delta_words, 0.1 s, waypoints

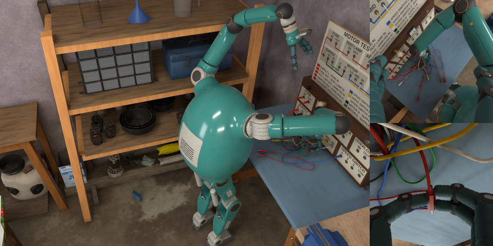R 695 1297 1247, -6 97 -24, 90 -5 -43, 6, tips 0 -12 128, 12 11 131, -12 11 130. L 531 737 1279, 47 85 -24, -60 11 -79, 126, tips 0 75 145, 12 -74 147, -12 -74 147. Base. Camera 1350, 0 66 75, 100 0 0

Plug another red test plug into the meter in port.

R left 43 up 40 near 16 ccw 32 tipleft 1 close 6t500514491i500486492m500487492 L down 1 tipaway 0 B500500500
